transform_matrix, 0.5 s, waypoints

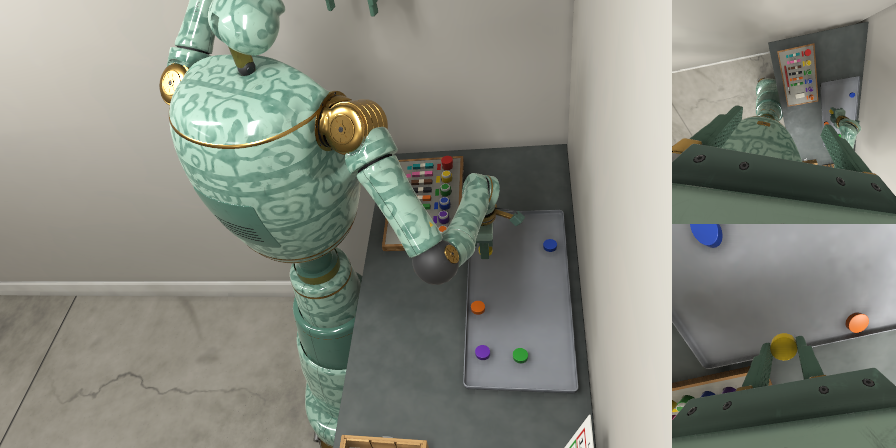R 197 -411 84, -1 1 -100, -92 -38 0, 34. L 345 -48 637, 0 0 -100, 0 -100 0, 110. Base. Camera -741 -918 1390, 48 51 -72, 53 -82 -23
right matrix: 0.385 -0.923 -0.006 0.197 -0.923 -0.385 0.007 -0.411 -0.009 0.003 -1.000 0.084; gripper: 0.034
left matrix: 1.000 0.000 -0.001 0.345 0.000 -1.000 0.000 -0.048 -0.001 0.000 -1.000 0.637; gripper: 0.110
base: 0.000 0.000 0.000

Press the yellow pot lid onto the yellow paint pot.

right matrix: 0.401 -0.916 -0.001 0.342 -0.916 -0.401 0.003 -0.273 -0.003 0.000 -1.000 0.088; gripper: 0.023
left matrix: 1.000 0.000 -0.001 0.345 0.000 -1.000 -0.001 -0.048 -0.001 0.001 -1.000 0.637
